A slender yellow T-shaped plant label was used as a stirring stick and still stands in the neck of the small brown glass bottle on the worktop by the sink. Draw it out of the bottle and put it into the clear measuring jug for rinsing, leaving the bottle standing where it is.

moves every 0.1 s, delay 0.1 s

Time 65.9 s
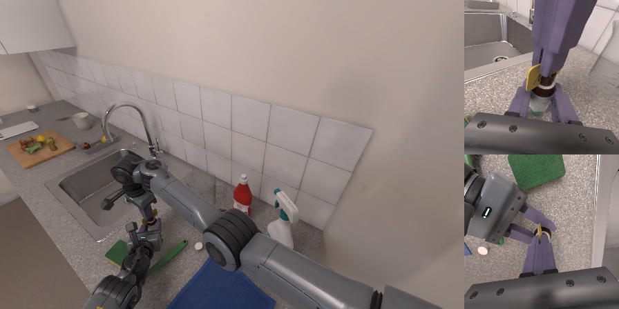C537 R428650359500600500417500556001e501600309 L428664363486534593599500515034e434601233

hold
hold
hold
hold
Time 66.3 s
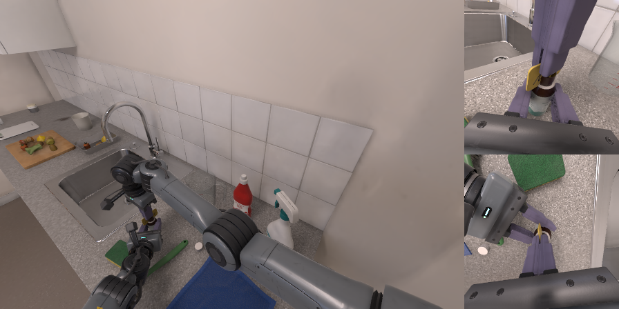C537 R428650359500600500417500556001e501600309 L428664363486534593599500515034e434601233

hold
hold
hold
hold
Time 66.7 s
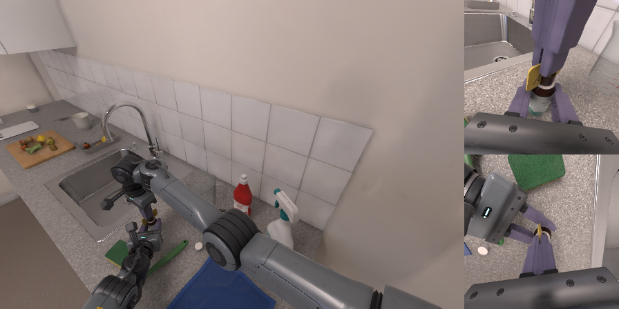C537 R428650359500600500417500556001e501600309 L428664363486534593599500515034e434601233

hold
hold
hold
hold
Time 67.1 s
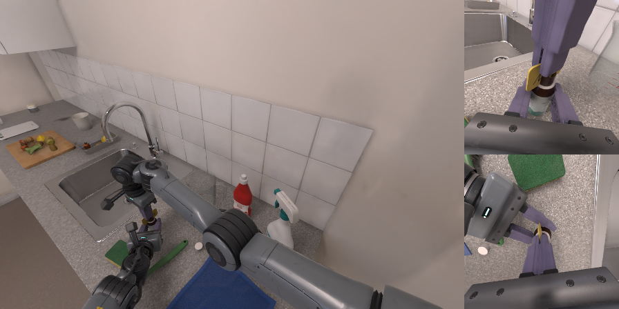C537 R428650359500600500417500556001e501600309 L428664363486534593599500515034e434601233

hold
hold
hold
hold
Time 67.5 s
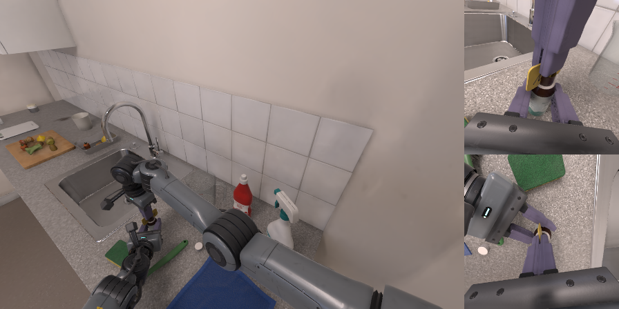C537 R428650359500600500417500556001e501600309 L428664363486534593599500515034e434601233

hold
hold
hold
hold
